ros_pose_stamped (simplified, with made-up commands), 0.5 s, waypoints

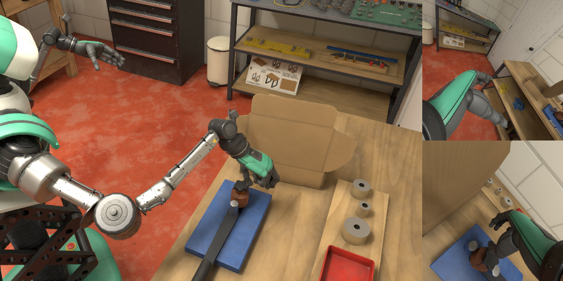R 617 -459 113, 0 1 -100, 78 -63 -1, 33, tips 9 30 121, 24 79 126, 6 79 125, -10 40 66, -21 39 59. L 428 216 222, 28 -85 -45, -91 -38 14, 96, tips 15 12 123, 21 -106 124, 4 -106 125, -13 -107 122, -28 -104 102. Base. Camera 123 -1019 891, 39 65 -65, 86 -51 1
right_pose: {position: {x: 0.6167, y: -0.4595, z: 0.1133}, orientation: {x: -0.902, y: -0.432, z: 0.000, w: 0.003}}
right_gripper: {position: 0.0334}
right_thumb: {thumb_x: 0.0092, thumb_y: 0.0304, thumb_z: 0.1211}
right_index: {index_x: 0.0242, index_y: 0.0789, index_z: 0.1257}
right_middle: {middle_x: 0.0061, middle_y: 0.0788, middle_z: 0.1251}
right_ring: {ring_x: -0.0099, ring_y: 0.0403, ring_z: 0.0659}
right_little: {little_x: -0.0210, little_y: 0.0394, little_z: 0.0593}
left_pose: {position: {x: 0.4278, y: 0.2162, z: 0.2219}, orientation: {x: 0.728, y: -0.442, z: 0.400, w: 0.339}}
left_gripper: {position: 0.0960}
left_thumb: {thumb_x: 0.0150, thumb_y: 0.0120, thumb_z: 0.1231}
left_index: {index_x: 0.0211, index_y: -0.1056, index_z: 0.1242}
left_middle: {middle_x: 0.0040, middle_y: -0.1062, middle_z: 0.1253}
left_ring: {ring_x: -0.0126, ring_y: -0.1069, ring_z: 0.1215}
left_little: {little_x: -0.0281, little_y: -0.1044, little_z: 0.1022}
base: {forward: 0.0000, left: 0.0000, turn_left: 0.000}

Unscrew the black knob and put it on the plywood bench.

right_pose: {position: {x: 0.5707, y: -0.4519, z: 0.1126}, orientation: {x: -0.962, y: -0.271, z: 0.004, w: 0.000}}
right_gripper: {position: 0.0538}
right_thumb: {thumb_x: 0.0176, thumb_y: 0.0093, thumb_z: 0.1247}
right_middle: {middle_x: 0.0061, middle_y: 0.0786, middle_z: 0.1250}
right_ring: {ring_x: -0.0099, ring_y: 0.0411, ring_z: 0.0660}
right_little: {little_x: -0.0207, little_y: 0.0395, little_z: 0.0594}
left_pose: {position: {x: 0.4268, y: 0.2171, z: 0.2224}, orientation: {x: 0.727, y: -0.442, z: 0.401, w: 0.339}}
base: {forward: -0.0004, left: 0.0008, turn_left: 0.000}
